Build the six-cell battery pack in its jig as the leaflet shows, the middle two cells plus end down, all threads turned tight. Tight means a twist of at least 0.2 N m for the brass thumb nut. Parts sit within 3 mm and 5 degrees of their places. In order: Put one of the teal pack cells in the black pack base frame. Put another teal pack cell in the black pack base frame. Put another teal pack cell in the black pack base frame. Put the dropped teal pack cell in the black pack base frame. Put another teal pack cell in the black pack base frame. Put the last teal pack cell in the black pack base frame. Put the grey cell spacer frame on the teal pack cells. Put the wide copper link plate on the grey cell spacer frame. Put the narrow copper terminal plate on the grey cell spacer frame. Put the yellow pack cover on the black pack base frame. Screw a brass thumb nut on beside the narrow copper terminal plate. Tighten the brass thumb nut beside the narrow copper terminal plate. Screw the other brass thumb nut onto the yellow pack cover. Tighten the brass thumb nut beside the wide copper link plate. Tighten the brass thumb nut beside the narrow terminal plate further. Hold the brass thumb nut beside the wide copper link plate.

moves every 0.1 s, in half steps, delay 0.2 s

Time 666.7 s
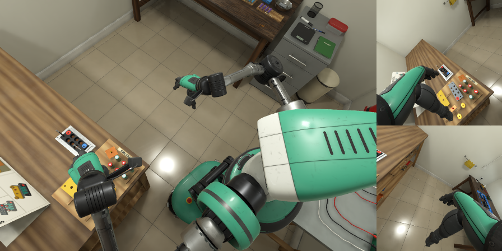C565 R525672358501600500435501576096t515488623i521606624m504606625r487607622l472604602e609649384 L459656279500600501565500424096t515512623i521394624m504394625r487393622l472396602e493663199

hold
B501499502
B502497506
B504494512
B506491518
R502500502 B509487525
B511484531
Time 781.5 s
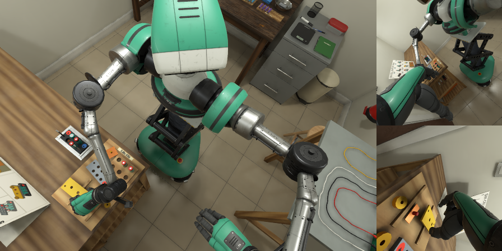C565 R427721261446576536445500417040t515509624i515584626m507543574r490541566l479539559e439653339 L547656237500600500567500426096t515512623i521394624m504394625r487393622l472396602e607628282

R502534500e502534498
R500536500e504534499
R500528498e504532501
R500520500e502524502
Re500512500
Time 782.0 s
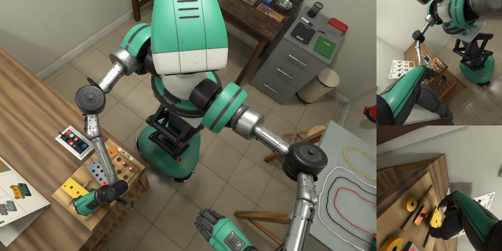C565 R427729261446576536444500417040t515509624i515584626m507543574r490541566l479539559e439662339 L547656237500600500567500426096t515512623i521394624m504394625r487393622l472396602e607628282

hold
R500500500
hold
Rt500504500i500498500
Rt500506500i500496500
Rt500506500i500496500
Rt500504500i500495500
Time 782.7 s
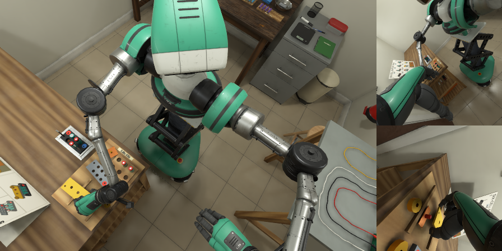C565 R427730261446576536445500417039t515510624i515584626m507543574r490541566l479539559e439663339 L547656237500600500567500426096t515512623i521394624m504394625r487393622l472396602e607628282

Rt500503500i500495500
Rt500499500i500499500
Rt501509499i501491499m500500499r500500499l500500499
Rt502519497i502482497m500500497r500500497l500500497
Rt502527494i502475494
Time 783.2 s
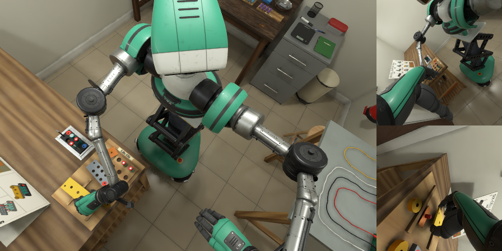C565 R427730261446576536445500417032t515514625i515579626m507543574r490541566l479539559e439663339 L547656237500600500567500426096t515512623i521394624m504394625r487393622l472396602e607628282

Rm500500497r500500497
R500496500t502527494i503473494m500500497r500500497l501501498
R500486500m500500497l501501498
R500474500m500500497r500500497l500501498
R500464502m500500497r500500497l500500498
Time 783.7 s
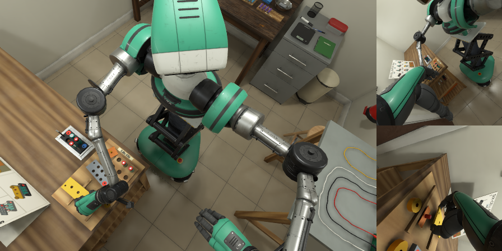C565 R427730261446576536445500417029t515517624i515577625m507544569r491540562l479540556e439663339 L547656237500600500567500426096t515512623i521394624m504394625r487393622l472396602e607628282

R500458502
R500460500m500500497r499501497l500500498
R500466500
R500480500
R500492500m500501498r500501499l500501499
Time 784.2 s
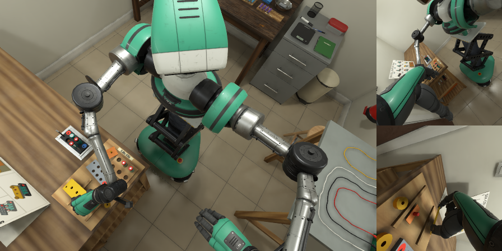C565 R427720261446576536445500417029t515516624i516577626m507544565r490541557l479541552e437657340 L547656237500600500567500426096t515512623i521394624m504394625r487393622l472396602e607628282

hold
hold
R497494504497500495500r500501499
R493486507491500491500
R484476512485500481500
R477470517482500473500
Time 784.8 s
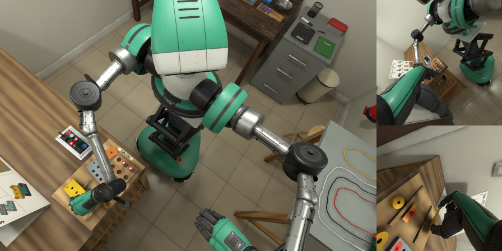C565 R427718261447577535445500417029t515516624i516577626m507545563r490542556l478542551e436657340 L548656237500600500567500426096t515512623i521394624m504394625r487393622l472396602e607628282

R473466520479500468500
R470466522477500468500
R468468523477500468500
R468472525479500468500
R468476525479500468500
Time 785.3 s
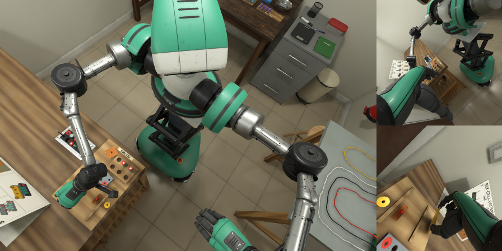C565 R422711265469593519445499417029t515516624i516577626m507545563r490543556l478542551e421653353 L547656237500600500567500426096t515512623i521394624m504394625r487393622l472396602e607628282

R466478525479500468500
R466472523480500473500
R471464520483500477500
R481454515490500484500
R490442511
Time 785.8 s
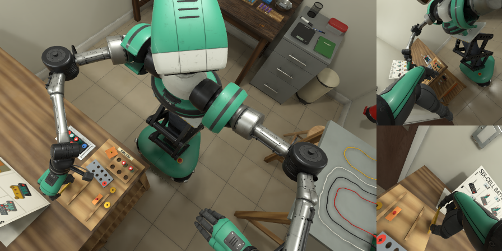C565 R414705270495600501444498417029t515516624i516577626m507545563r490543556l478542551e410653371 L547656237500600500567500426096t515512623i521394624m504394625r487393622l472396602e607628282

R495434505
R495432503
R493434505
R493436507
R493442505
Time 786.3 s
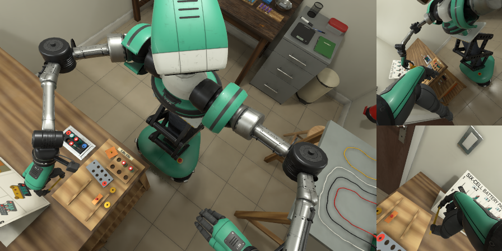C565 R412689272500600499444499417029t515516624i516577626m507545563r490543556l478542551e408649377 L548656237500600500567500426096t515512623i521394624m504394625r487393622l472396602e607628282

R495454503
R500474502t503527493
R500490502
hold
hold
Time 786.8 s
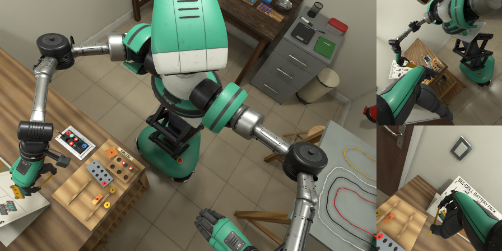C565 R410678273500600499444499417029t515517624i516577626m507545563r490543556l478542551e408644377 L548656237500600500567500426096t515512623i521394624m504394625r487393622l472396602e607628282

hold
B496500500
B488499500
B478498500
B470498500
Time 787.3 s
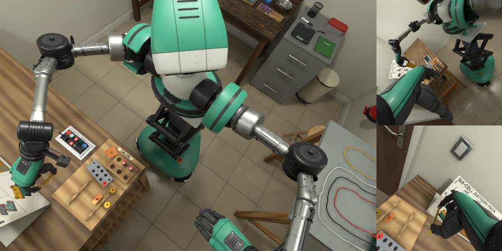C565 R410678273500600499444499417029t516517624i516578626m507545563r490543556l478542551e408644377 L548657237500600500567500426096t515512623i521394624m504394625r487393622l472396602e608628282

B461498501
B454497501
B447497501
B441496500
B436496500
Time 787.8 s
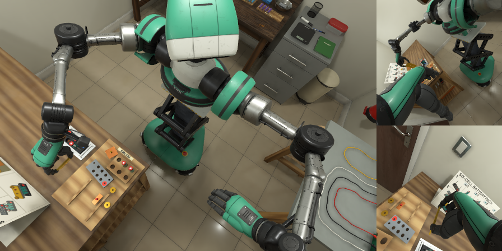C565 R423678291500600499444499417029t516517624i516578626m507545563r490543556l478542551e421644396 L561656256500600500568500426096t515512623i521394624m504394625r487393622l472396602e620628301

R503496505 B432495501
B429496501
B427495501
B427496500
B428495501
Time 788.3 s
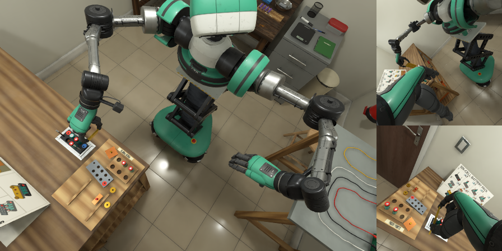C565 R441678318500600499444499417029t516517624i516578626m507545563r490543556l478542551e437644419 L579656283500600500568500426096t515512623i521394624m504394625r487393622l472396602e636628325

B430496501
B433495501
B437496500
B442496500
B448497501
